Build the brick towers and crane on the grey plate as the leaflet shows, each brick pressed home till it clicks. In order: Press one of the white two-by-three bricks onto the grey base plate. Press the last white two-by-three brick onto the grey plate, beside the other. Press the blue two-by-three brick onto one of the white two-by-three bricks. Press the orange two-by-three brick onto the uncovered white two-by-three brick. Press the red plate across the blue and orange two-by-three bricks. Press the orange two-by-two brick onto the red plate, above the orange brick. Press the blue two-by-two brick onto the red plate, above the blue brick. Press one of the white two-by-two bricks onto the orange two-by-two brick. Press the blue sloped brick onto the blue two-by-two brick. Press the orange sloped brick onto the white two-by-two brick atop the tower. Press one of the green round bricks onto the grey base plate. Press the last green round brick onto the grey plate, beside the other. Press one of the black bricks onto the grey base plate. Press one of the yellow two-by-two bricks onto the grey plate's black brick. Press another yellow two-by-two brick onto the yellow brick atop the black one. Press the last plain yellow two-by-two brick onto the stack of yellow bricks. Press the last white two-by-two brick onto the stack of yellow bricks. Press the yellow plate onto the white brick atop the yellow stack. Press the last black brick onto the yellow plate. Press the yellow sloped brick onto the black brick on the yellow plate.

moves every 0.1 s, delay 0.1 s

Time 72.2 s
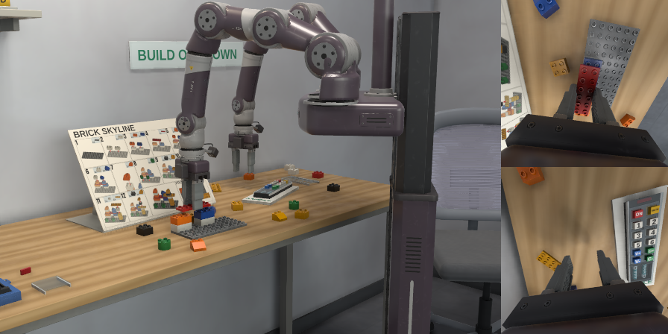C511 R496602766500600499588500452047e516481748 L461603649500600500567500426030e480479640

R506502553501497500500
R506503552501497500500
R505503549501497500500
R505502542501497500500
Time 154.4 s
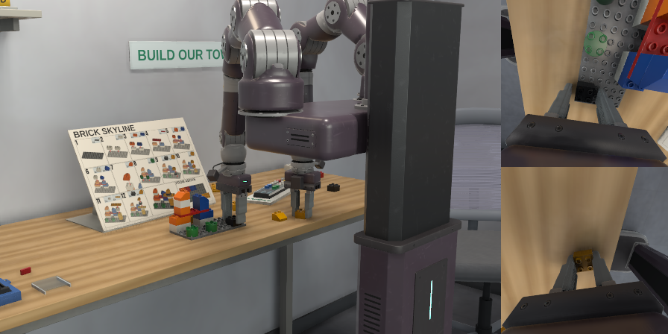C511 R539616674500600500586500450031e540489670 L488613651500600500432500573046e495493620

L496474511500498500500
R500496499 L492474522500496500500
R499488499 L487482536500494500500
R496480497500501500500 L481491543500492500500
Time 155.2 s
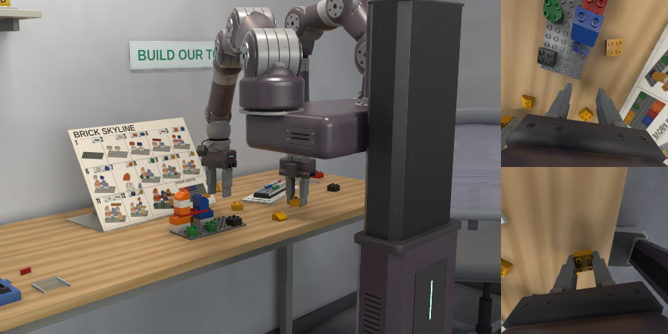C511 R533606672500600500584500446031e536479666 L475601674500600499421501562046e489498624

R453493478500507500500 L448497488501491501500
R456496479500507500500 L454498484501491501500
R466497484500506500500 L467498486501494501500
R475498488500504500500 L477498488500496501500
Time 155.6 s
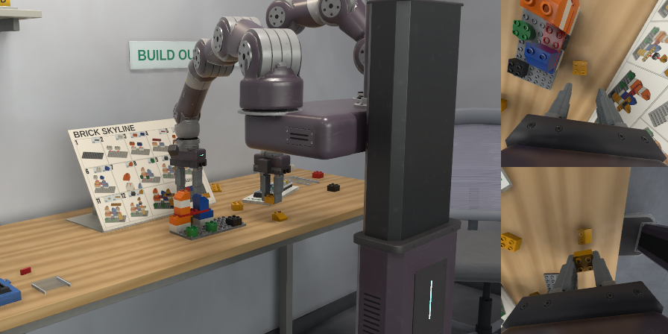C511 R514602663500600500578500438031e524476655 L453600671501600500414501550046e477501620

R479498489500503500500 L480498489500496500500
R478498488499504501500 L480499489500496500500
R469498485499505501500 L477499487500496501500
R462499482500505500500 L474498486500496501500
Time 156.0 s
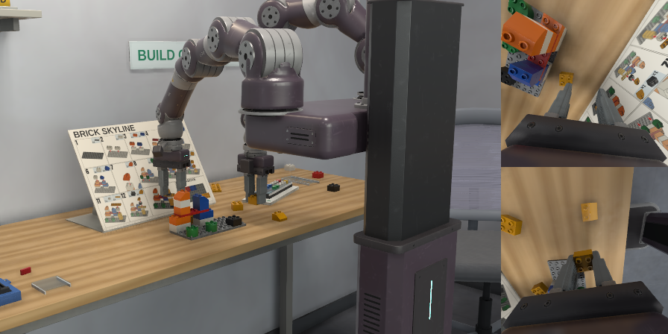C511 R504601659500600500574500433031e519477648 L443600667501600500411501545046e472502618

R466503484500505500500 L478498487500497500500
R475508487500504501500 L485498491500498500500
R487511493 L494498496
R497512498
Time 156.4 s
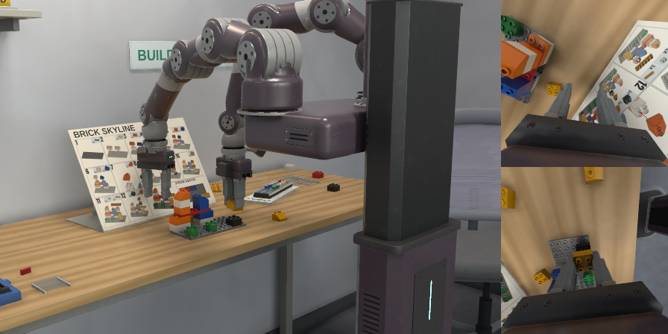C511 R489603652501600500569500428031e512481641 L433599662501600500409500540046e466502614

R501508500 L501499499
hold
R501499500500501500500 L501499499
hold
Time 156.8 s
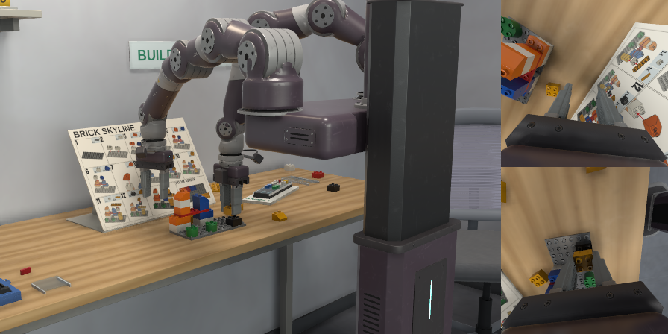C511 R488607652500600500569500427031e511484641 L433599661500600500408500540046e466502614

R501499499500500500500
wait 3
L502499500
hold
hold
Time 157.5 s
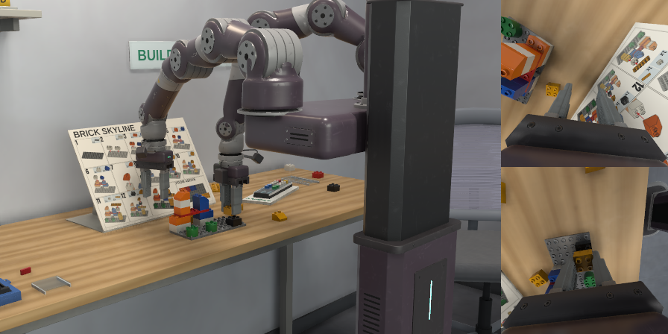C511 R488607652500600500568500427031e511484641 L433599662500600500408500540046e466502614

hold
R505500502
R508501505500501499500
R506502504
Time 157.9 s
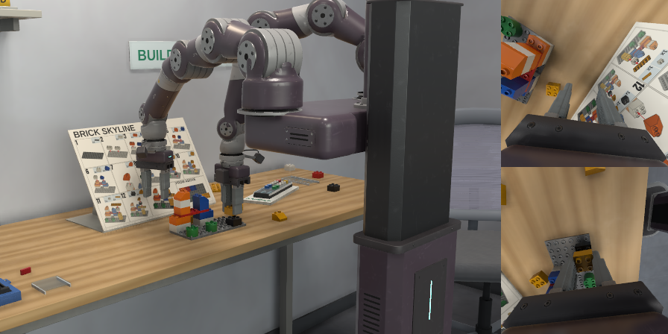C511 R489607652500600500568500427031e511484642 L433599662500600500408500540046e466502614

R503502501
R501502499
R500502498
R499502498
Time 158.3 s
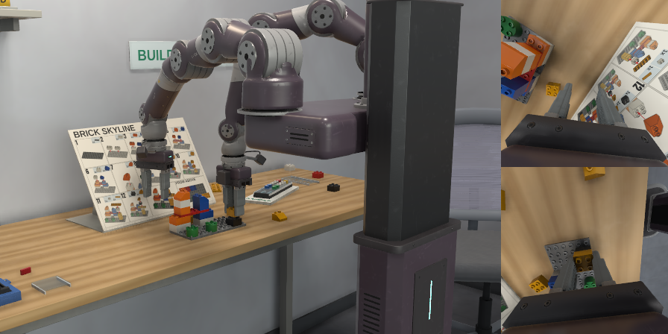C511 R490608653501600500568499426031e511485643 L433599662500600500408500540046e466502614

R499502499
R500503500
R501504500
R501505500
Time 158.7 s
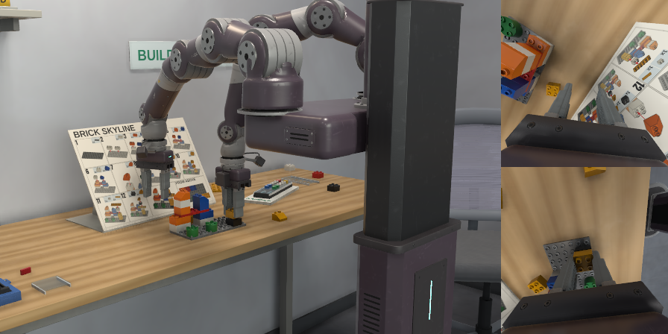C511 R489609653501600500568499426031e511486642 L433599662500600500408500540046e466502614

R501507500
R501507500
R501507500
R501504500
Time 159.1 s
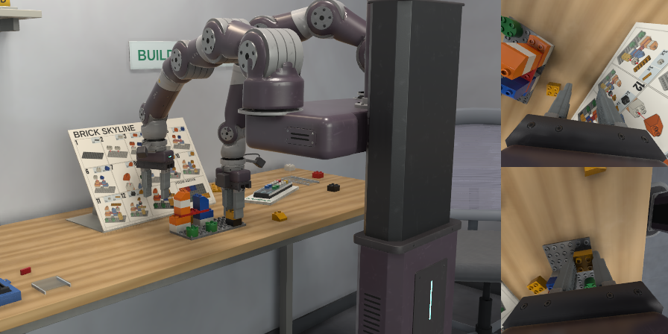C511 R489610653500600500568499426031e511487643 L434599661500600500408500540046e466503614

R502501500 L500499500
R502500500
hold
hold
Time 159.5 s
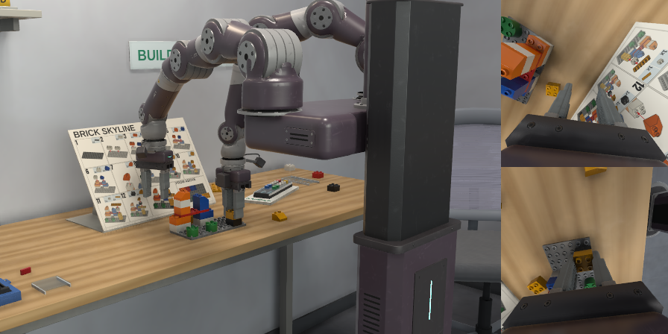C511 R489610653500600500568499426031e511487643 L433599662500600500408500540046e466502614

R501500499500500500516
hold
hold
hold
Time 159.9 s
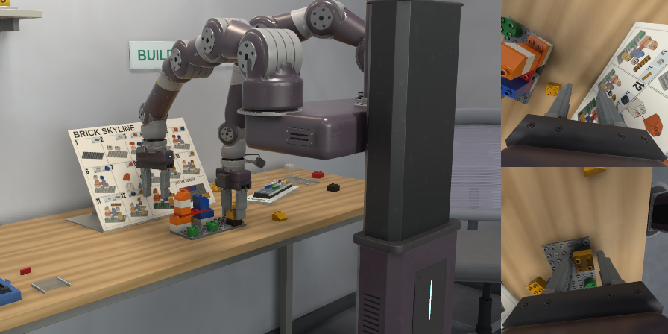C511 R490610653501600500568499426047e511487643 L433599662500600500408500540046e466502614

R501497500
R501490500
R501484502500501500500
R501484511500503500500
R501486523500506500500
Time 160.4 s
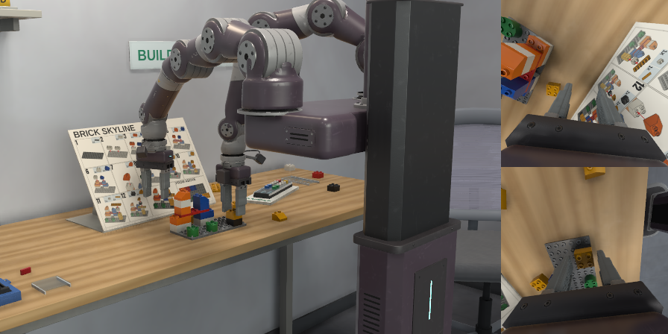C511 R490606653500600500567499426047e512484643 L433599662500600500408500540046e466502614

R500492536500510500500
R500498545500514500500
R501501547500516500500
R501501545501517500500
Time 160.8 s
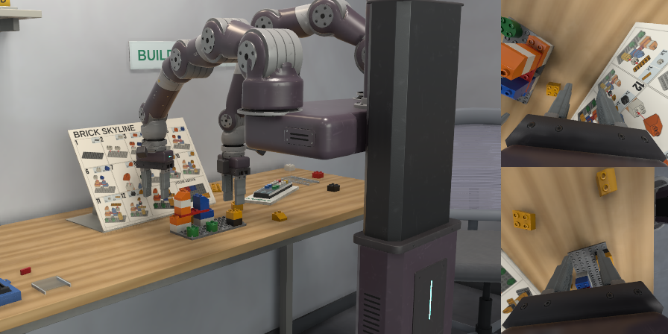C511 R490603668500600499556499417047e515483651 L433599662500600500408500540046e466502614

R501501543501516500500
R501501541501515500500
R501501536501513500500
R501501529501509500500
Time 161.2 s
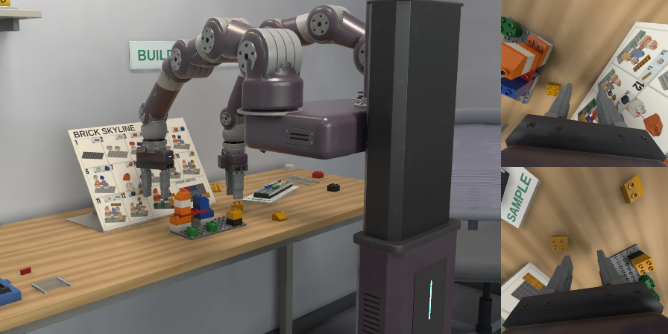C511 R490604687500600499534499406047e520489662 L433599662500600500408500540046e466502614

R501500521501506500500
R500499514501504501500
R501500506
R500499502500501500500
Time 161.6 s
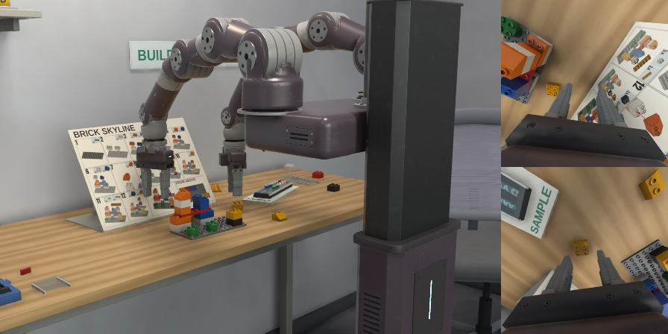C511 R490604698500600500524500403047e522493666 L433599662500600500408500540046e466502614

hold
hold
hold
hold
R501499498
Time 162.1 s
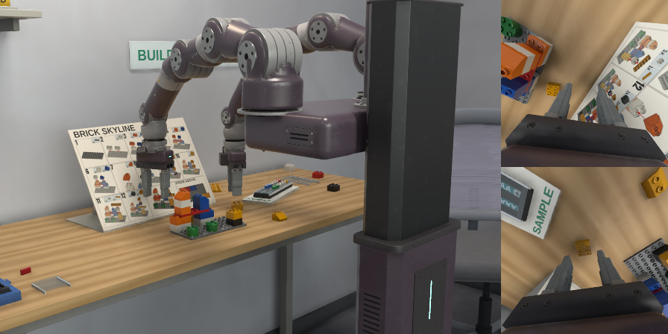C511 R490604698500600500523500403047e522494667 L433599662500600500408500540046e466502614

hold
R500499498
hold
hold
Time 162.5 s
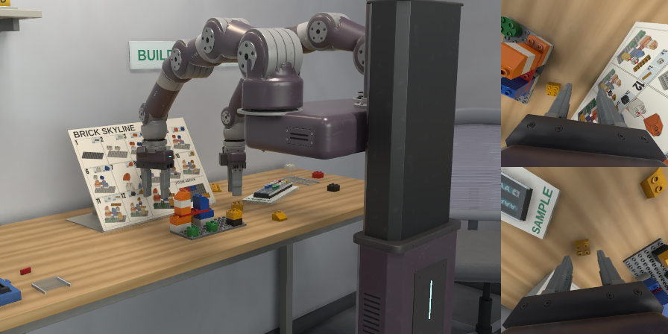C511 R490604698500600500523500403047e522494667 L433599662500600500408500540046e466502614

hold
R503505501
R505512502501501500500
R504516501501502500500
R502516501
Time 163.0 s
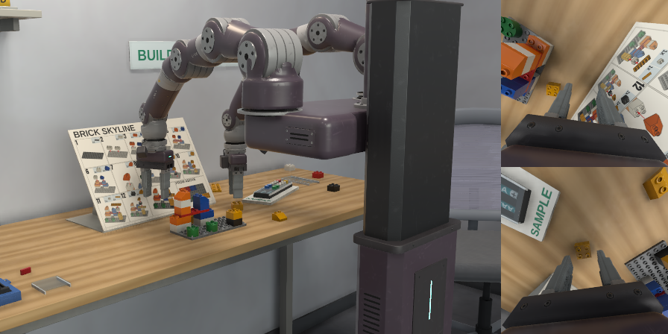C511 R491607699500600500523500403047e522496667 L433599662500600500408500540046e466502614

R502515500500501501500
R501512499
R501509499
R501506499
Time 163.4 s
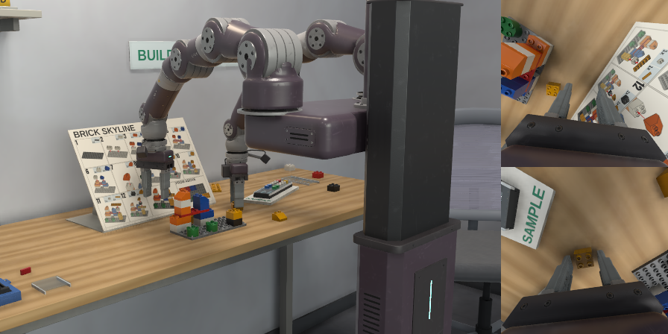C511 R492614699500600500521500402047e522502668 L433599662500600500408500540046e466502614

R501503499
hold
hold
R501499499500500500460
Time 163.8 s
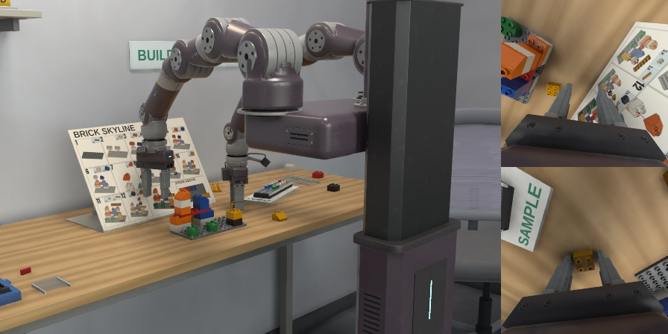C511 R492616699500600500521500402047e522504668 L433599662500600500408500540046e466502614

R501499499500500500460
R500499499500500500460
R500499499500500500490
R501499499500500500490
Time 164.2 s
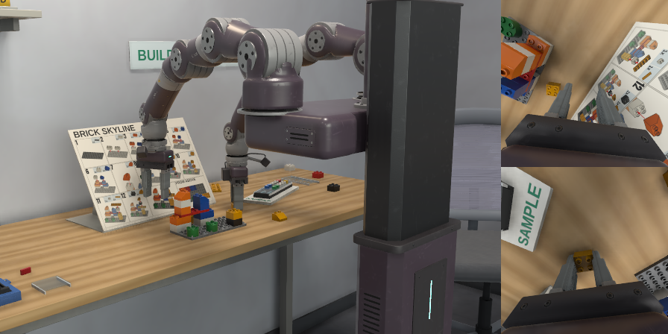C511 R492616699500600500521500402031e522504668 L433599662500600500408500540046e466502614

R501499499500500500490
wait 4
R501489499
R501479497500502500500
R500472487500510500500
R500469475500519500500
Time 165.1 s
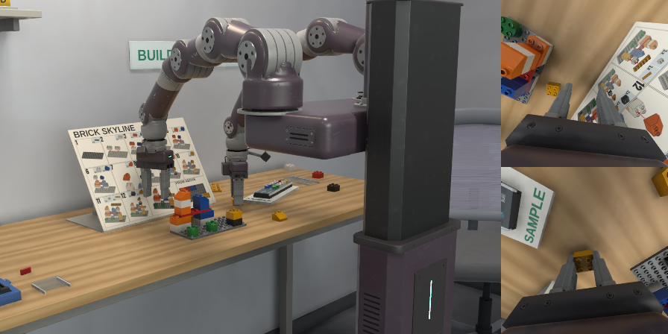C511 R492611698499600500517500402031e522500667 L433599662500600500408500540046e466502614

R500473461500526499500
R499480451499531499500
R499486446499533500500
R499489446499533500500
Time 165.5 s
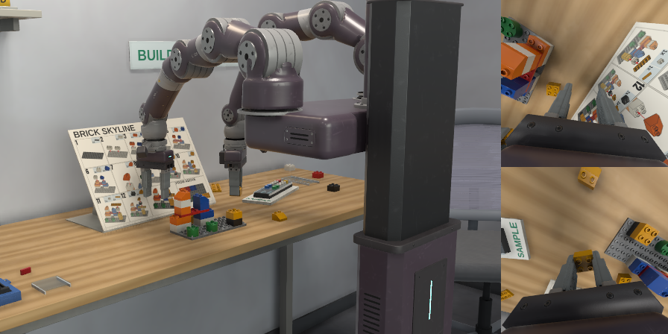C511 R491600681500600501477501403031e520484659 L433599662500600500408500540046e466502614

R500491448499531500500
R500493451499529500500
R500499459499524500500
R500505467499518500500
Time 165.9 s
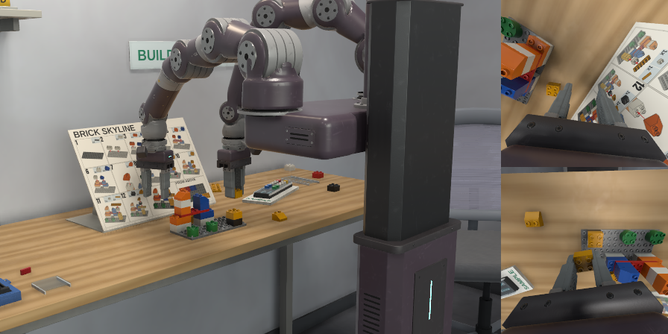C511 R490597659500600501437501423031e516476646 L433599662500600500408500540046e466502614

R500510480499511500500
R500512493499505501500
R500508499
hold
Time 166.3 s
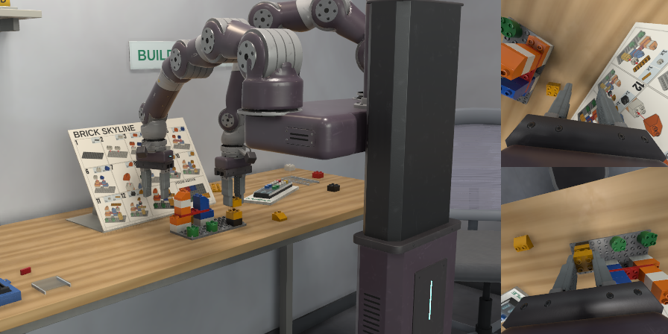C511 R489602652500600500426500432031e513479641 L433599662500600500408500540046e466502614

hold
hold
hold
hold
R501499501
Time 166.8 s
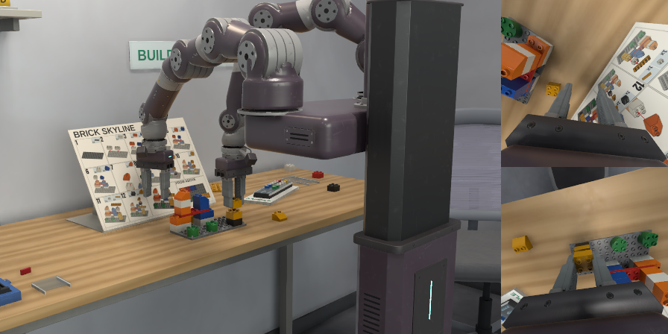C511 R490602652499600500426500432031e513479641 L433599662500600500408500540046e466502614

hold
hold
hold
R502501499
R502504499500500499500
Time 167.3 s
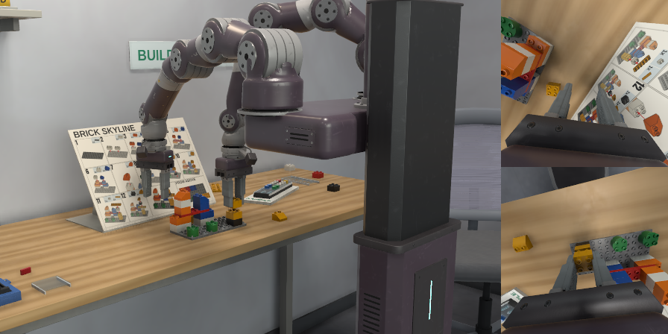C511 R490602653499600500426500432031e513479642 L433599662500600500408500540046e466502614

R502504500
R501502501
R500502501
R500503501
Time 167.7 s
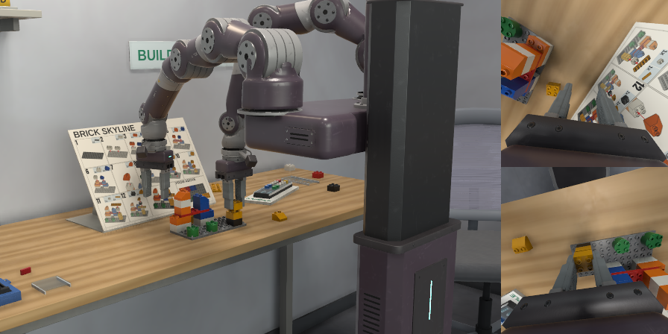C511 R490603653500600500426500432031e513481642 L433599662500600500408500540046e466502614

R500503500
R501504499
R501505499
R501507499
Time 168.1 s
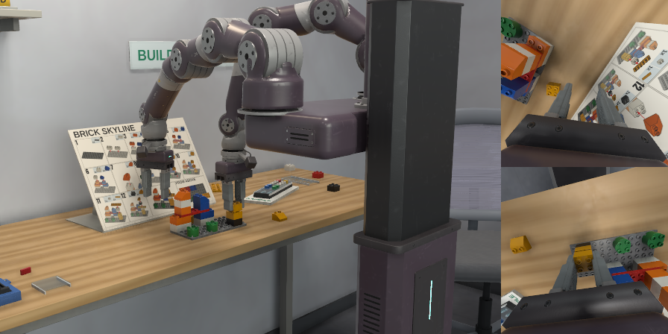C511 R490604653500600500426500432031e512482642 L434599662500600500408500540046e466502614

R501507499
R501507499
R501504499
R501501499
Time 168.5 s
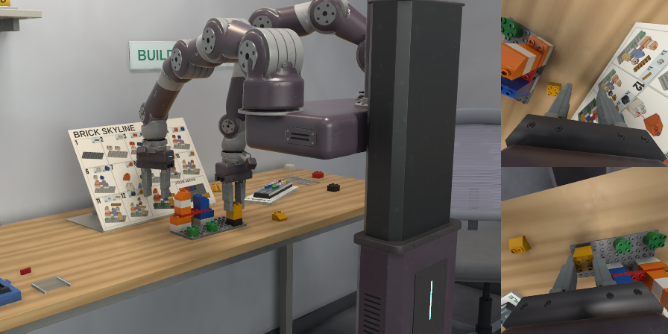C511 R490605653500600500426500432031e512483642 L434599661500600500408500540046e466502614

R501500499
hold
hold
R501500499500500500516
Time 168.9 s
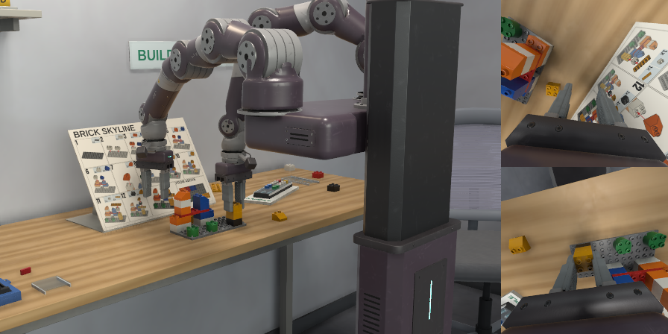C511 R490605653500600500426500432031e512482642 L433599662500600500408500540046e466502614

hold
hold
hold
R501497499
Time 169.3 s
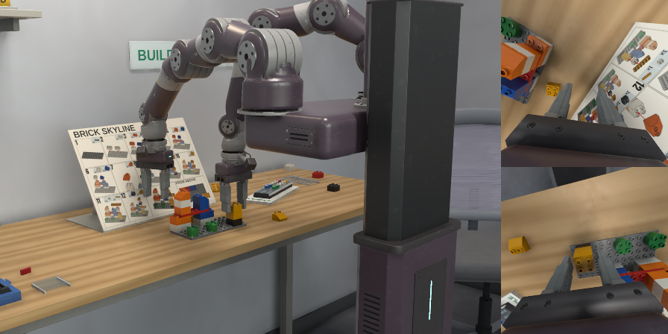C511 R490605653500600500426500432047e512483642 L433599662500600500408500540046e466502614

R501490499
R502483501 L503499499
R506481512 L510501500
R512482524501500501500 L518504502
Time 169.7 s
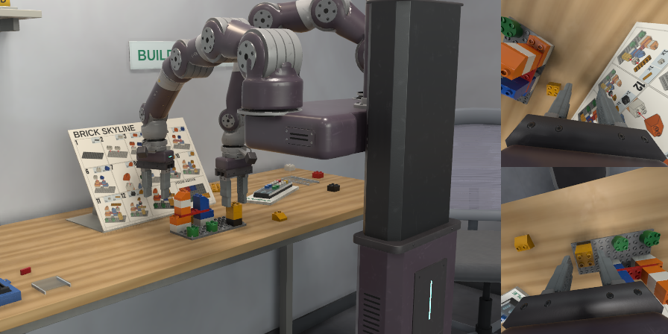C511 R490600654500600500426500432047e513479642 L434599662500600500408500540046e466502614

R517487535 L528506504
R521492543501501501500 L536508505
R522493546502501502500 L536508506
R522493546503500502500 L531507504
